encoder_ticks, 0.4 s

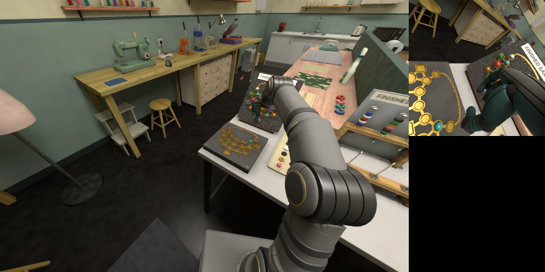R joints 4 13 5 75 -1 54 -1, 581 19 166, -1 0 -100, 100 4 -1, 18, tips 14 18 91, 14 60 91, 5 37 62. Torso joints 407. Base. Head 8 42. Camera 39 170 528, 73 10 -68, 14 -99 0
2094,2198,2109,2903,2042,2666,2035,18,14,18,91,14,60,91,5,37,62,407,0,0,2048,2139,2525

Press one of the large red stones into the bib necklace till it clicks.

2096,2198,2109,2904,2044,2665,2033,18,14,18,91,14,61,91,5,38,61,407,-1,-7,2041,2139,2525
